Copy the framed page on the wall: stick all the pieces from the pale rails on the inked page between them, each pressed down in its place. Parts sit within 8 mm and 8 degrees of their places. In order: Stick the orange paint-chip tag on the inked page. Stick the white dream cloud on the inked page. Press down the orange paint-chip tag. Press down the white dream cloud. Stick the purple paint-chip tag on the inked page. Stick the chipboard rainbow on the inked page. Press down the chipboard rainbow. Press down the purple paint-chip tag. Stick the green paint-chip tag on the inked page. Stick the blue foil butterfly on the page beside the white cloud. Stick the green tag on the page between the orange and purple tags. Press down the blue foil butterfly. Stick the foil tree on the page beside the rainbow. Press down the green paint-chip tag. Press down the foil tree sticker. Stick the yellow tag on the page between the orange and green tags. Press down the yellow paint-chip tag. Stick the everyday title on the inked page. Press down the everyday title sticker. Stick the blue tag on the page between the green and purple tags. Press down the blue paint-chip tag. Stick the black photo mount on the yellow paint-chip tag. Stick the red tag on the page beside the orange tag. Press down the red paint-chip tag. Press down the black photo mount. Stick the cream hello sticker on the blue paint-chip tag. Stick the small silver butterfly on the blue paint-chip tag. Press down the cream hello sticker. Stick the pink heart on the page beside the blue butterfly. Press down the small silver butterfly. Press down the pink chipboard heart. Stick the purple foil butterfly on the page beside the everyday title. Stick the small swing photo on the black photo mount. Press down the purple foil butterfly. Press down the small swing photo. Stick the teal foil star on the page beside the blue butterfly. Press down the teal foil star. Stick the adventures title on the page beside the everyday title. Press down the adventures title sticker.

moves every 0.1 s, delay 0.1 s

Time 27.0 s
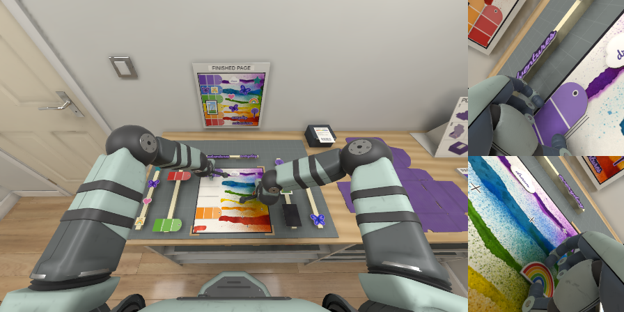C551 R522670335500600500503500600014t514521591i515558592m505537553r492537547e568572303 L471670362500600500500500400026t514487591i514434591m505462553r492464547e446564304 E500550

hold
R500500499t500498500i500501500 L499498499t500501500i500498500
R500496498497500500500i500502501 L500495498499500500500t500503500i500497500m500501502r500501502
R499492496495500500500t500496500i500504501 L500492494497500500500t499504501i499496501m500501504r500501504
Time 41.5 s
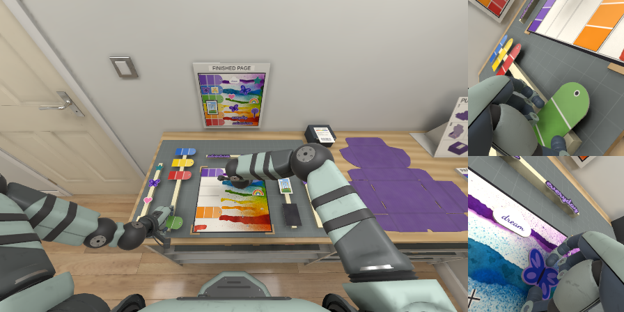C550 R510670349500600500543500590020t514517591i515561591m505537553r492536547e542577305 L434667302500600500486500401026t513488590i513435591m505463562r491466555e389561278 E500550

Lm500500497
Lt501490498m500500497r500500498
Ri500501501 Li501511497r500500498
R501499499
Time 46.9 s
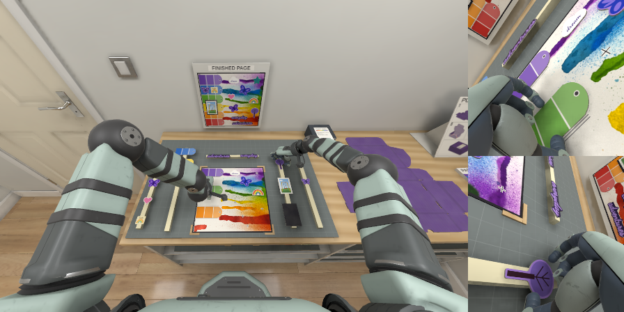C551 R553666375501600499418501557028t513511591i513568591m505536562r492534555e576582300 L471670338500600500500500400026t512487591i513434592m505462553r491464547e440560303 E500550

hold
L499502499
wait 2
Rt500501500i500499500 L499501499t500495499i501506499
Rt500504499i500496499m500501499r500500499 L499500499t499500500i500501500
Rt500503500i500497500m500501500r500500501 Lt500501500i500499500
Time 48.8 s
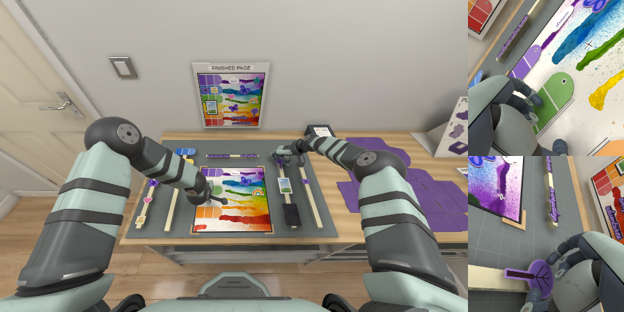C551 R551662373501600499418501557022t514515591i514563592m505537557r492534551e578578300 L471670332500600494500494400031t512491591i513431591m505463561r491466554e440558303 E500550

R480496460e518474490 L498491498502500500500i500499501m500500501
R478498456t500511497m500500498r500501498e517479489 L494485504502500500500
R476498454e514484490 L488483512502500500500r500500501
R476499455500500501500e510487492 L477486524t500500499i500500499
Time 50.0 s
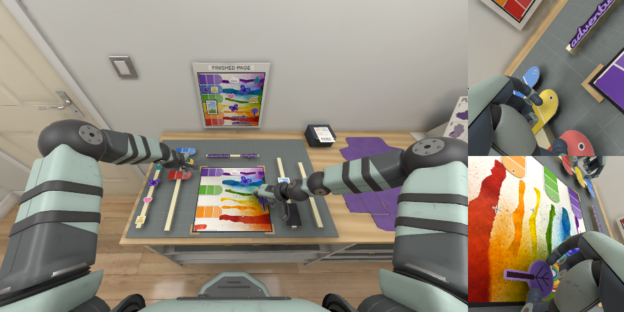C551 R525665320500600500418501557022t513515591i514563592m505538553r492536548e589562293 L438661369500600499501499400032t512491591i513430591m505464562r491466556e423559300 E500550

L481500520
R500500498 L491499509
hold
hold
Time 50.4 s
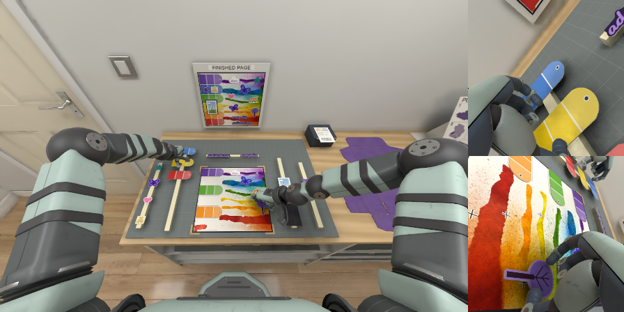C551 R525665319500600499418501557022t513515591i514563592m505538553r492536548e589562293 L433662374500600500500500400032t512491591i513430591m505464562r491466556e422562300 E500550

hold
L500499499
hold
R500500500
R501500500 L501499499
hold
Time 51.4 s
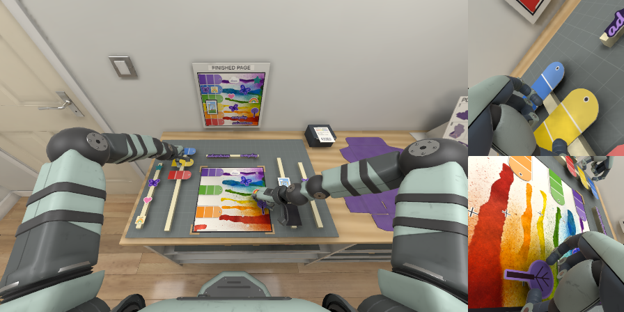C551 R525665320500600500418500557022t513515591i514563592m505538553r492536548e589562293 L433662375500600500500500400032t512491591i513430591m505464562r491466556e422562301 E500550

R501508500
R501510500500501500500
R500509500
R500505499t501505499i501494499
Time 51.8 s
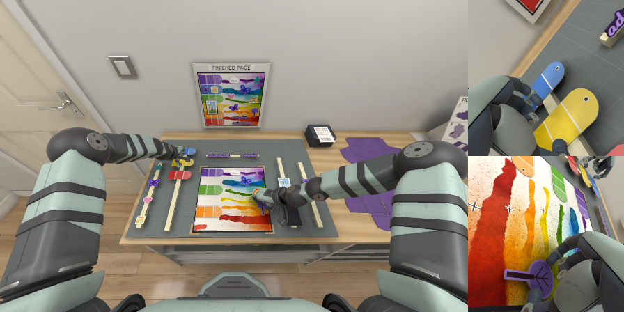C551 R526668320500600500418500557022t513515591i514563592m505538553r492536548e589564294 L433662375500600500500500400032t512491591i513430591m505464562r491466556e422562301 E500550

Rt500501500i500500501 L500499499
Rt500499500i500501500
hold
Rt500498500i500502500
Rt500498500i499503501
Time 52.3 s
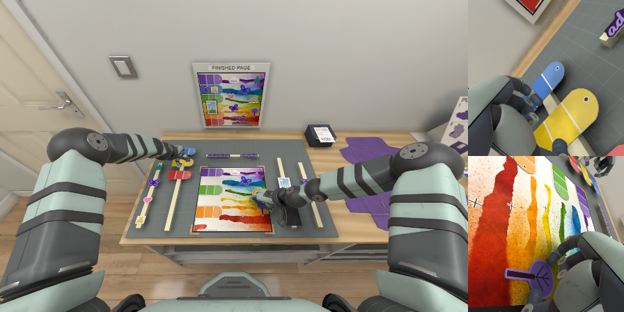C551 R525669320500600500418500558023t513514591i514563591m505538553r492536548e589565294 L433662375500600500500500400032t512491591i513430591m505464562r491466556e422562301 E500550

Rt499496500i499505501
Ri499505501
Rt499497500i500505501
R501498499499500499500i500505501 L500503499
R502494497498500497500t500499500 L501508499
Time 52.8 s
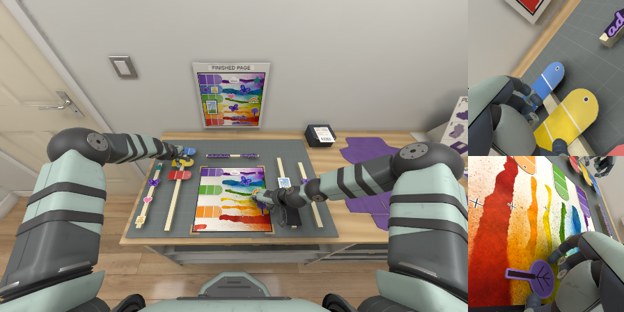C551 R525669320500600500418500558028t512511591i514566591m505538553r492536548e589565294 L433662375500600500500500400032t512491591i513430591m505464562r491466556e422562301 E500550

R506492492497500496500t501501500e500491498 L501511498
R512494485497500496500i499499500m500499504r500499503e507492494 L500510498
R513499484498500497500i499497499m500498506r500498505 L500507498t501497500i500504501
R508506491499500498500t501501500m500499506r500498505 Lt501493500i501507501
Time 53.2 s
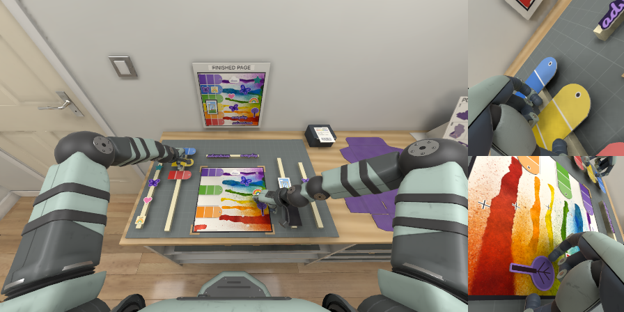C551 R529667316505600496418506557030t512511591i514570592m505538554r492535548e590562292 L434666374500600500500500400032t512491591i513430591m505464562r491466556e423566301 E500550

R502508498m500500505r500499504 L500503499t501495500i500505500
R499506500m500500504r500500503 Lt501495500i501505500
R500501499500500500500 Lt500501500i501505500
R501493499501500502500 L500502499500500500500t500497499i500504499r500500499
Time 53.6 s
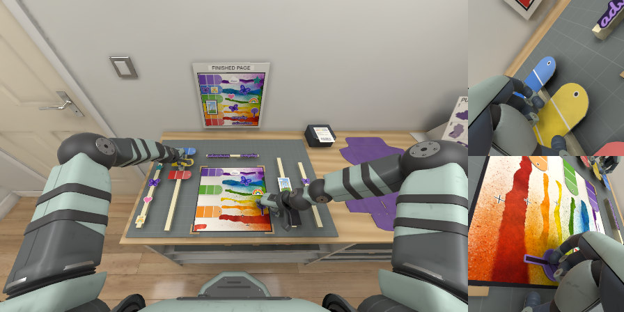C550 R530669315506600496419507558027t513511591i513566590m505536561r492533554e590563293 L434666375500600500500500400026t513488591i513435592m505464562r491466556e423567302 E500550

R500487503502504503500t500504500i500497502r500500501 Lt500492499i501507498m500500498r500500497
R497485509502511502500t500505500i500495501 Lt500488498i501509497m500500497
R494486521501516501500 L500500498
R491488534501518500500i500498499 L499496498t501489498i502511497m500500497r500500498
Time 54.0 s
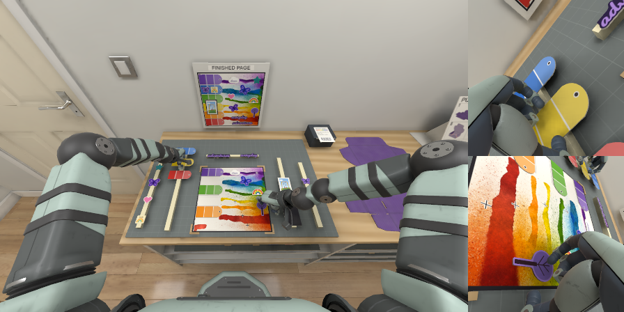C550 R530664317503600498423504564023t513514591i513564592m505536562r492534555e592561291 L434666375500600500500500400026t513488591i513435591m505464560r491466553e423566302 E500550

R488491543501518500500t500498500 L502491496r500500498
R487495546501518500500t500501500e472502516 L507488490
R488498545501518500500t500500499i500496499r500500499e471507516 L515489480m500500497r500500498
R489499545501518500500i500500501r500501500e470509515 L523492469
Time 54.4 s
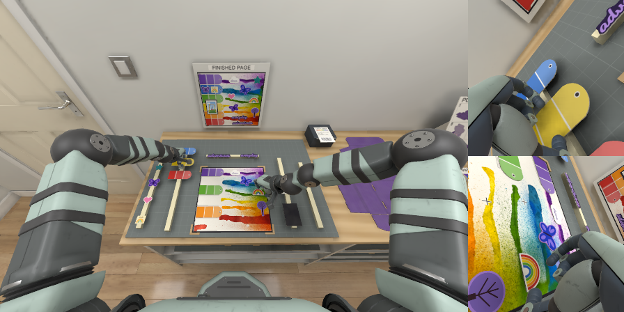C551 R526661334502600498443503582021t513516591i514562591m505536562r492534556e583559296 L435664372500600500500500400026t513487591i514435592m505463558r491466551e423563301 E500550

R488499546501517500500t501501500i500501501r500501500e469512514 L528496462r500499498
R488499546501517500500r500500501 L531498461m500500498r500499498
R488500546501518500500 L531499461e507493500
R488500546501518500500 L530500461e509495501
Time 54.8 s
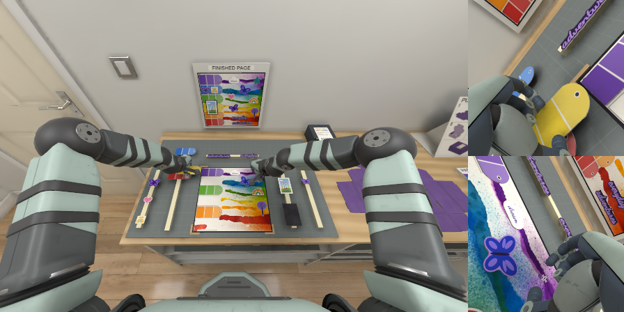C551 R520661355501600498467502594019t514517590i514562592m505536562r492534555e569563302 L447662358500600501501501400026t513487591i514435592m505463555r491465549e424555300 E500550

R488499546502518500500 L529500461m500499499r500499499
R490499544502517500500 L528500462
R491499539501517500500 L529502462
R494499529501517500500 L529506463
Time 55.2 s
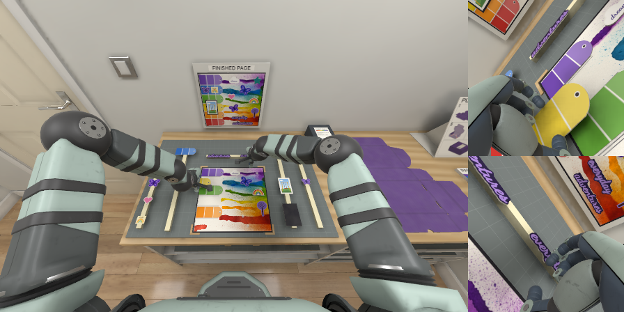C551 R515662376500600499494501600019t514518591i514562592m505536562r492534556e552573305 L460662341500600501501501400026t513487591i514435592m505463553r491464547e430552300 E500550

R495498519502515500500 L526509465
L519509474
L512506484
L506502493
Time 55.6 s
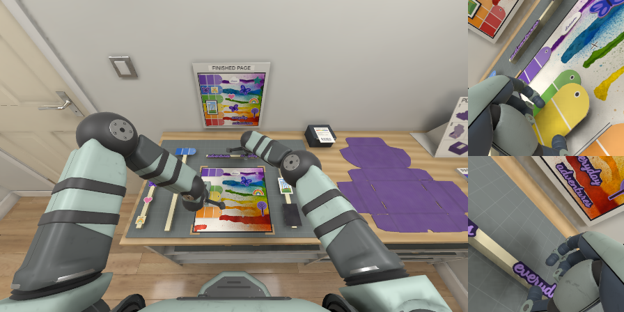C551 R512662385500600499513501599019t514518591i514562592m505536562r492534556e537582304 L470666327500600500500500400026t513487591i514435592m505462553r491464547e441555302 E500550

hold
L500500499
hold
hold
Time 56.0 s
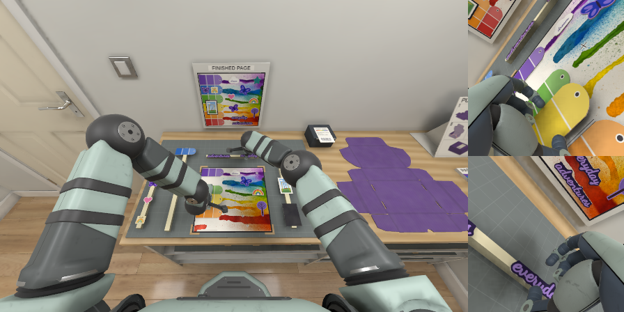C551 R512662385500600500513500599019t514518591i514562592m505536562r492534556e537582304 L471666326500600500501500400026t513487591i514435592m505462553r491464547e443556303 E500550

hold
R502498497
hold
hold
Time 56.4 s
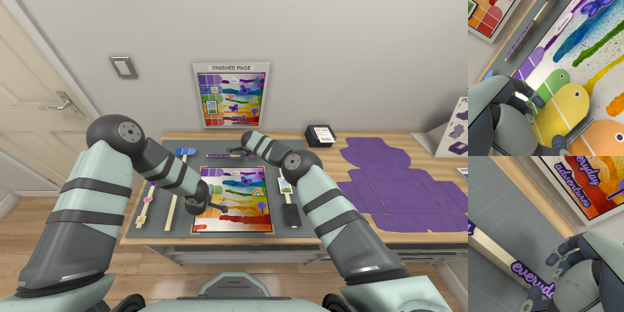C551 R512661385500600500513500599019t514518591i514562592m505536562r492534556e537582304 L472666326500600500500500400026t513487591i514435592m505462553r491464547e443556303 E500550

hold
R500505498498500500500 L500503499500499500500
R499511499497500501500 L500507499
R499510498 L500508499500499500500
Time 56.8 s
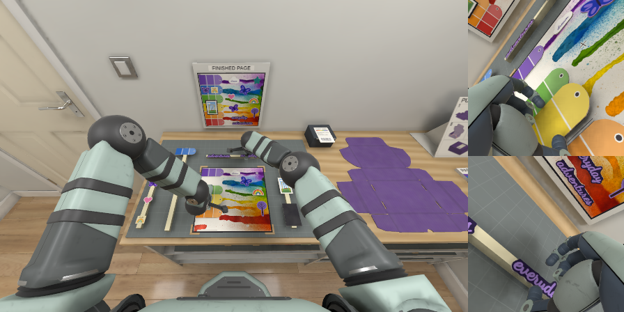C551 R512663385500600498513502599019t514518591i514562592m505536562r492534556e536583304 L471667326500600500501500400026t513487591i514435592m505462553r491464547e443557303 E500550

R500506498 L500507499
L500504499
hold
R501499497
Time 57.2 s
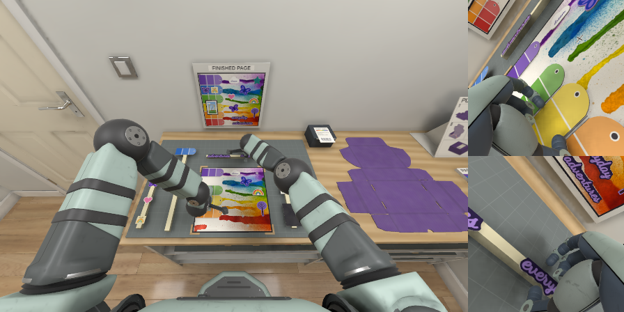C551 R512666385499600497513503599019t514518591i514562592m505536562r492534556e533588302 L471670326500600500502500400026t513487591i514435592m505462553r491464547e443559303 E500550

hold
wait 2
R501498497
R501499497
R501500498
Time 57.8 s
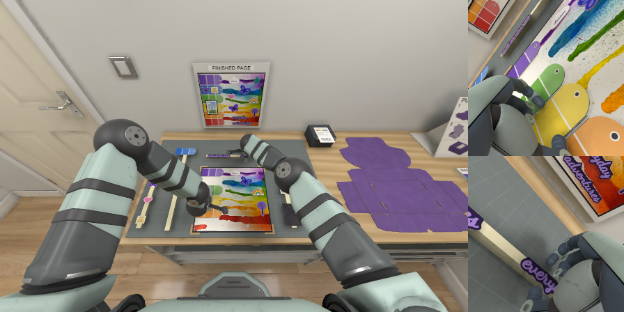C551 R512666385499600497513503599019t514518591i514562592m505536562r492534556e533587302 L471670326500600500502500400026t513487591i514435592m505462553r491464547e443559303 E500550

hold
hold
hold
Lt501492498i501509498
L500499499t500497499i500503499
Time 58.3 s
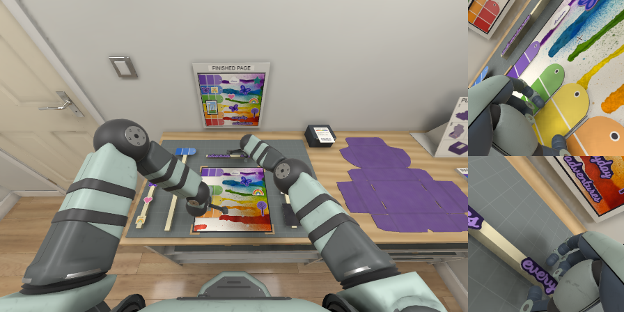C551 R512666385499600497513503599019t514518591i514562592m505536562r492534556e533588302 L471670326500600500502500400026t513487591i514435592m505462553r491464547e443559303 E500550

Lt500501500i500499500
L501498499500500500500t499501500
L501496497498500500500t499502500i500499500
Rt500502500i500498500 L501494494496500500500t500503500i500496500m500501502r500501502
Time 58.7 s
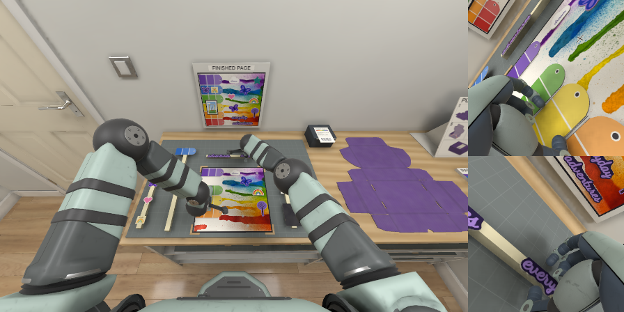C551 R512666385499600497513503599019t514518591i514562592m505536562r492534556e533588302 L471669326500600499502499400027t513488591i514434592m505462553r491464547e443559303 E500550

Rt500505500i500495500 L501494486496500500500i499496500m500500505r500501504
Rt500503499i501497499r500500499 L501497479496500500500t500502500m500500505r500501504
Rt499500500i500499500 L501503484497500500500m500500505r500501505
Rt500502500i500497500 L501508494m500500504r500501504
